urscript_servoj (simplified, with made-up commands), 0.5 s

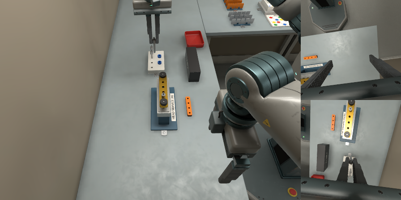R joints 123 29 -113 80 -61 90 -45, 667 -196 245, 0 0 -100, 100 0 0, 13. L joints 125 51 -100 113 117 -97 62, 503 273 247, 0 0 -100, 0 100 0, 128. Torso joints 552. Base. Camera 647 477 729, 5 -61 -79, -100 -1 -5
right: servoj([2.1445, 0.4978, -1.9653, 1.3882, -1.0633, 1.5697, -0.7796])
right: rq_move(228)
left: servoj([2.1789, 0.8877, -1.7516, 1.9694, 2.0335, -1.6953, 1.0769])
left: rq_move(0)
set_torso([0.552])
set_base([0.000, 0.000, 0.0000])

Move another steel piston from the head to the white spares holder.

right: servoj([2.0467, 0.6562, -2.0345, 1.4032, -1.1779, 1.4852, -0.9276])
right: rq_move(254)
left: servoj([2.1787, 0.8873, -1.7518, 1.9684, 2.0334, -1.6958, 1.0763])
set_base([0.000, 0.000, -0.0002])
